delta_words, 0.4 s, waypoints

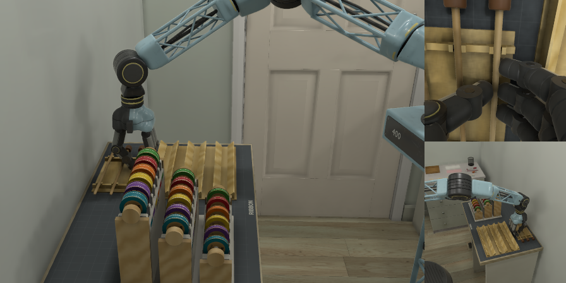R -213 702 1289, -1 100 1, 100 1 -4, 2, tips 0 -14 175, 30 11 178, 0 12 178, -30 12 178. Base. Camera 727, 0 44 90, 100 0 0

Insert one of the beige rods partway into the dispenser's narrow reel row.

R right 10 up 41 near 3 tipaway 0 close 2t500519491i500488495m500489495r500488495 B500500500
